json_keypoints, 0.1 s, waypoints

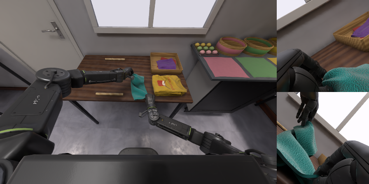R 514 -62 789, 70 6 -72, 71 5 70, 0, tips 12 31 105, 18 42 105, 3 40 106, -11 38 102, -24 40 92. L 675 51 858, 28 -29 -92, -94 12 -32, 7, tips 14 -29 104, 18 -51 107, 3 -48 105, -11 -41 103, -23 -42 92. Base. Head 0 54. Camera 127 0 1384, 59 0 -81, 0 -100 0
{"right": {"points": [430.5, -69.8, 875.1, 506.8, -63.0, 782.2, 521.1, -61.9, 796.1], "thumb": [11.7, 31.4, 105.2], "index": [17.9, 42.0, 105.4], "middle": [3.0, 40.4, 105.8], "ring": [-10.7, 37.8, 101.9], "little": [-23.5, 39.7, 91.6]}, "left": {"points": [641.3, 85.3, 968.3, 662.0, 52.1, 854.1, 687.4, 48.9, 862.8], "thumb": [13.6, -29.5, 104.2], "index": [18.1, -50.6, 106.7], "middle": [3.4, -47.7, 105.2], "ring": [-10.6, -40.7, 102.6], "little": [-22.8, -42.5, 91.9]}, "base": [0.0, 0.0, 0.000], "head": [0.002, 0.941]}

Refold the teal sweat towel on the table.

{"right": {"points": [433.7, -69.0, 865.8, 509.2, -63.0, 772.1, 523.6, -61.8, 786.0], "thumb": [14.8, 55.9, 94.6], "index": [16.2, 28.6, 99.7], "middle": [4.0, 33.8, 102.4], "ring": [-10.6, 38.5, 101.9]}, "left": {"points": [641.3, 85.2, 968.9, 664.1, 52.0, 855.4, 683.6, 49.7, 861.9], "thumb": [15.0, -50.5, 95.5], "index": [17.1, -34.3, 100.1], "middle": [3.9, -42.1, 102.5], "little": [-22.9, -43.4, 91.9]}, "head": [0.004, 0.940]}
